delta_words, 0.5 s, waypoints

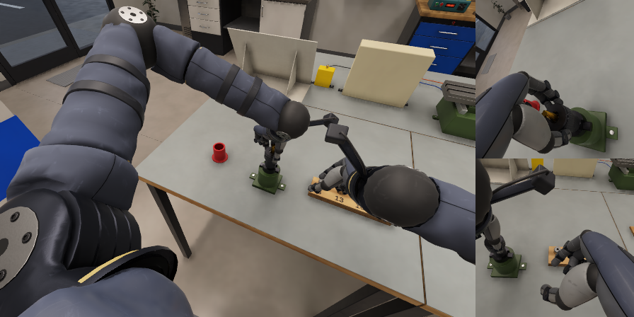R 182 390 295, -39 86 32, 69 5 73, 19, tips 15 23 124, 15 70 125, 7 43 74, -10 40 66, -21 39 60. L 100 453 450, -1 100 0, 15 0 -99, 35, tips 16 -18 125, 24 -68 126, 6 -69 125, -10 -40 61, -21 -40 55. Base. Camera 1453, 0 73 68, 100 0 0

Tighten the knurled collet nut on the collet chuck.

R right 0 tipaway 0 open 1t500500500i500500500m500500500r500501500l500500500 L near 2 cw 57 close 15t499478495i498511497m500511496r500500496l500500498 B500500500
